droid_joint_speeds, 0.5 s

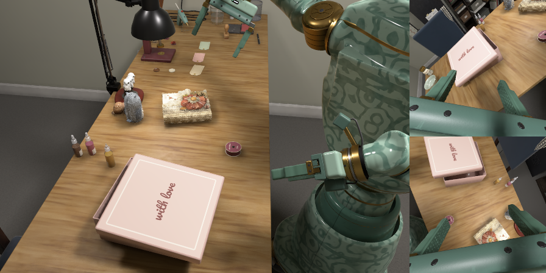R joints 73 105 -23 142 133 -102 -143, 354 -373 371, 55 -4 -84, 51 -77 37, 110. L joints 95 40 -95 135 46 -55 -151, 449 -16 234, 49 -70 -51, -77 -8 -64, 78. Torso joints 261. Camera 867 258 746, -45 -61 -65, -80 60 -1

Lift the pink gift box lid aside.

[0.00, 0.00, 0.00, 0.00, 0.00, 0.00, 0.00, 0.00, -0.17, -0.48, -0.50, -0.68, -1.24, 0.12, -0.01, 0.40, 0.000]
